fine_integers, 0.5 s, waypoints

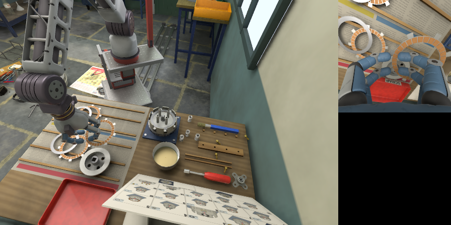R 825 -290 92, -1 10 -99, 19 98 10, 13, tips 19 -14 130, 18 14 130, -18 15 131, -18 -16 131. Camera 1223 -175 626, -56 31 -77, 43 90 5
82508,-28969,9167,-2974,-31009,-1580,1252,1875,-1435,12993,1842,1416,12956,-1842,1495,13056,-1842,-1617,13087

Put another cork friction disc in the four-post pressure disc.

84469,-10024,11426,1092,-31611,-2219,0,1876,-1324,12919,1842,1082,12814,-1842,1037,12816,-1842,-1000,12751
